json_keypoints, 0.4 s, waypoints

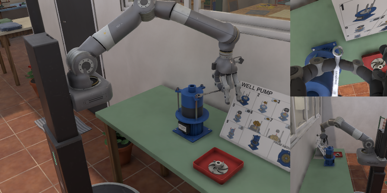R 620 -328 245, -2 5 -100, -22 -97 -4, 4, tips 0 -17 158, 30 95 176, 0 10 160, -30 95 176. Camera -330 -1245 891, 44 78 -45, 85 -53 -8
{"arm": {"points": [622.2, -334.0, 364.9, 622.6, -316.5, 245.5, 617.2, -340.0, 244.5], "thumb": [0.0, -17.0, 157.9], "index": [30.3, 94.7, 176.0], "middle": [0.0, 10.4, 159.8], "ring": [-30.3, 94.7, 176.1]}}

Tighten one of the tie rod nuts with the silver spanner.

{"arm": {"points": [618.5, -339.0, 365.0, 619.1, -323.6, 245.5, 613.8, -342.8, 244.7], "thumb": [0.0, -12.1, 154.8], "index": [30.3, 94.8, 175.9], "middle": [0.0, 2.7, 155.8]}}
